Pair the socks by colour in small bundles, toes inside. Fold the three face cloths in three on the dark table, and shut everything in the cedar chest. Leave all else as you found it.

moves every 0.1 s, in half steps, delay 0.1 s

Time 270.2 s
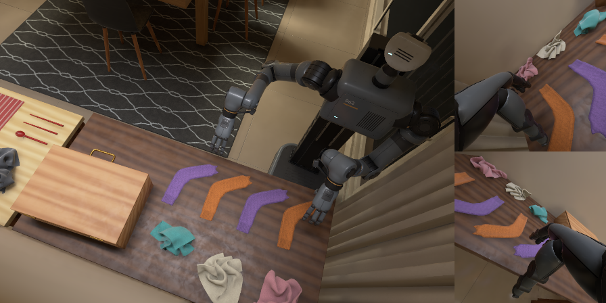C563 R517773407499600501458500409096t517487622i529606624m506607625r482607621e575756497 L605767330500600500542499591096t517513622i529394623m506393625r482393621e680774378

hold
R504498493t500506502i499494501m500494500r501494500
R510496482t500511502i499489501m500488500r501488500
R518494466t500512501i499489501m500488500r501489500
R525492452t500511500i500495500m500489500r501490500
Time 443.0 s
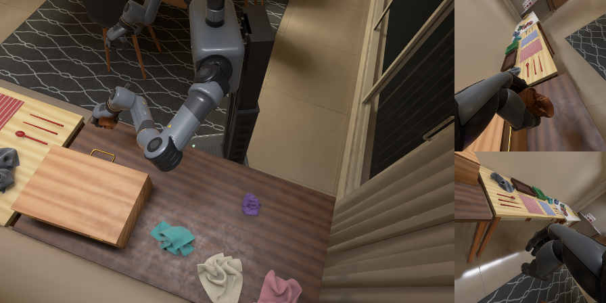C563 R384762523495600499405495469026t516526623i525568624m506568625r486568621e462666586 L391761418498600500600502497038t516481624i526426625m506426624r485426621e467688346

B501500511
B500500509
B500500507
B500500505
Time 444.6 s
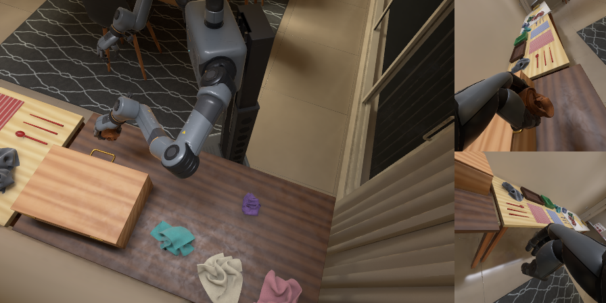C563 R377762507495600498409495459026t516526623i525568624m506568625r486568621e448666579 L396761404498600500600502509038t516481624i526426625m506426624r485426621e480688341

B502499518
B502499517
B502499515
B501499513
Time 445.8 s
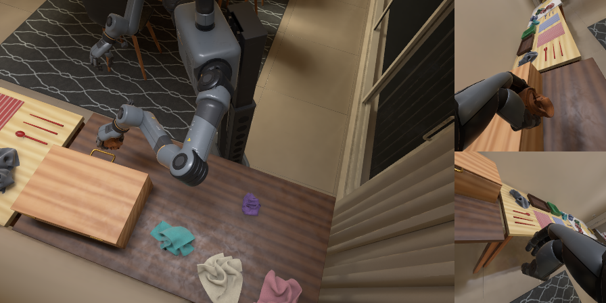C563 R373761495495600498413495451026t516526623i525568624m506568625r486568621e442664575 L400761394498600500599502517038t516481624i526426625m506426624r485426621e492687337

B501498511
R507506504 B501499513
B501499514
B501499515
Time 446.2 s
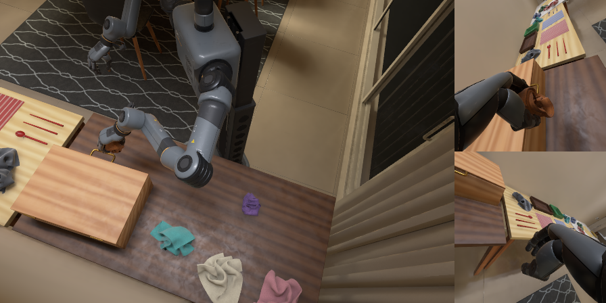C563 R372761489496600497415495448026t516526623i525568624m506568625r486568621e438664572 L403761390498600500598502521038t516481624i526426625m506426624r485426621e497687336

B501499515
B501499516
B502499516
B502499516
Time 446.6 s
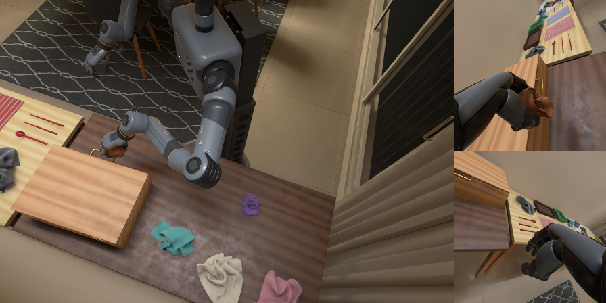C563 R371761484496600497417495444026t516526623i525568624m506568625r486568621e434664569 L406761385498600500597502525038t516481624i526426625m506426624r485426621e501687336

B501499516
B501499515
B501499512
B501499510
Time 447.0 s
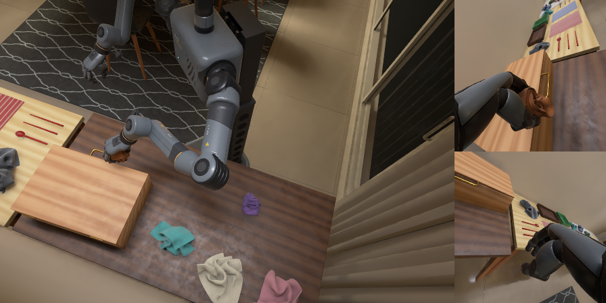C563 R370761476496600497420495440026t516526623i525568624m506568625r486568621e428664564 L409761380498600500595502530038t516481624i526426625m506426624r485426621e508687335

B501499508
B501499505
hold
B501499501
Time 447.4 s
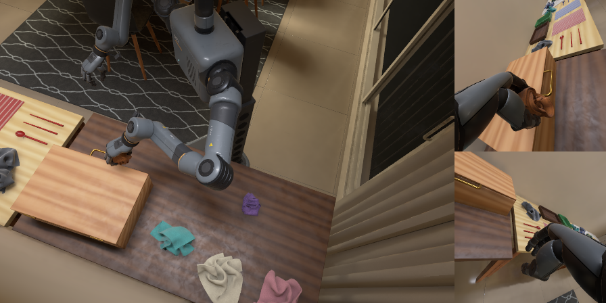C563 R369761473496600497421495439026t516526623i525568624m506568625r486568621e426664563 L411761378498600500595502532038t516481624i526426625m506426624r485426621e510687335

B501499502
B501499505
B501499508
B501499510
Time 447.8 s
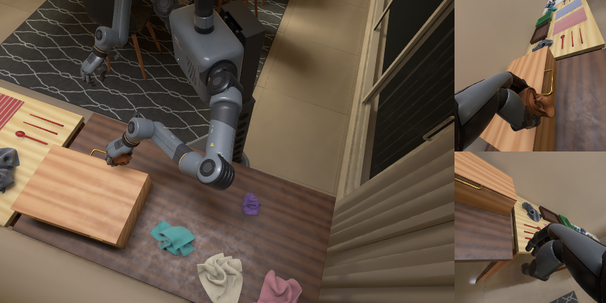C563 R369761472496600497422495438026t516526623i525568624m506568625r486568621e425664562 L411761377498600500595502532038t516481624i526426625m506426624r485426621e511687335

B502499513
B502499514
B502499516
B502499517
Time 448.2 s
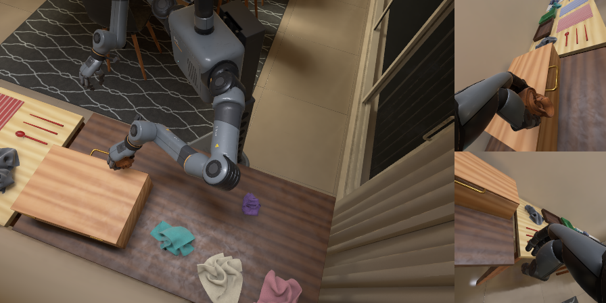C563 R368761466496600497424495435026t516526623i525568624m506568625r486568621e420664558 L415761372498600500593502537038t516481624i526426625m506426624r485426621e517687335

B502499517
B502499517
B502499516
B502499516
